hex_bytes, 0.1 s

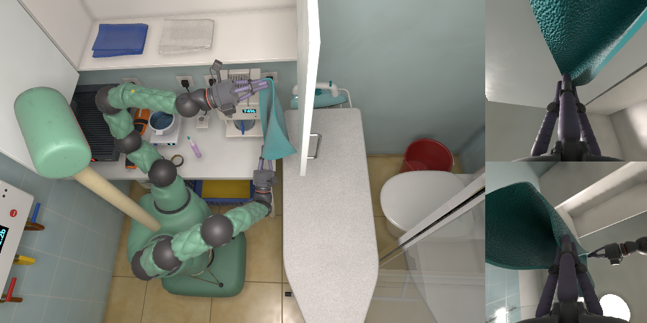R -56 1159 614, 11 -57 81, -99 0 14, 6. L -35 781 627, 98 -20 9, 11 79 61, 6. Camera 2297, -11 89 43, 99 12 0

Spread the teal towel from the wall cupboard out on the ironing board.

800800800800800800FFF800800800800800800FFF
